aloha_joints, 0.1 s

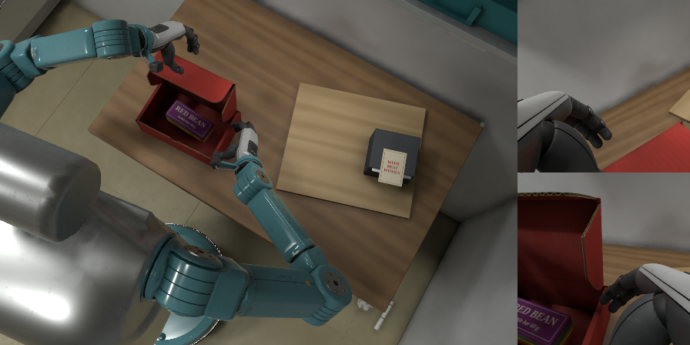R joints 21 52 -57 118 11 -37 98, 401 -122 100, 7 67 -74, 99 -15 -4, 72, tips 15 3 124, 21 90 125, 4 90 126. L joints 62 21 -58 108 38 -85 67, 495 8 277, -3 -30 -95, -99 10 0, 43, tips 15 -18 124, 21 -75 125, 4 -76 125. Torso joints 409. Base. Camera 34 -368 1328, 25 11 -96, 38 -92 0
[1.076, 0.373, -1.006, 1.883, 0.667, -1.478, 1.177, 0.45, 0.015, -0.018, 0.124, 0.021, -0.075, 0.125, 0.004, -0.076, 0.125, 0.360, 0.913, -0.995, 2.068, 0.196, -0.638, 1.713, 0.75, 0.015, 0.003, 0.124, 0.021, 0.090, 0.125, 0.004, 0.090, 0.126, 0.409, 0.000, 0.000, 0.000]

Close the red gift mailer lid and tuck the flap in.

[1.057, 0.327, -1.033, 1.832, 0.626, -1.448, 1.185, 0.45, 0.015, -0.017, 0.125, 0.021, -0.075, 0.125, 0.004, -0.076, 0.125, 0.347, 0.880, -0.997, 2.032, 0.170, -0.624, 1.709, 0.75, 0.016, 0.003, 0.124, 0.021, 0.090, 0.125, 0.004, 0.090, 0.126, 0.409, 0.000, 0.000, 0.000]
